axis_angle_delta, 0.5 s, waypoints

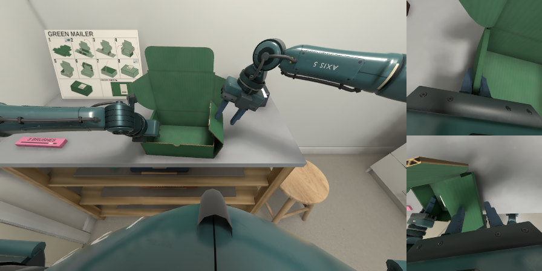R 485 -49 118, 1 37 -93, -2 -93 -38, 46. L 488 216 30, 57 0 -82, 0 -100 0, 10. Base. Head 3 47. Camera 108 4 436, 68 4 -73, 5 -100 0

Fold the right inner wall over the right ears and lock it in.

right position: 0.1 4.3 -2.7; rotation: -1.00 -0.10 -0.01 14.5; gripper: 7.4
left position: 0.2 0.1 -0.4; rotation: 0.46 -0.81 0.35 1.2; gripper: 0.9
base: 0.0 0.0 0.0
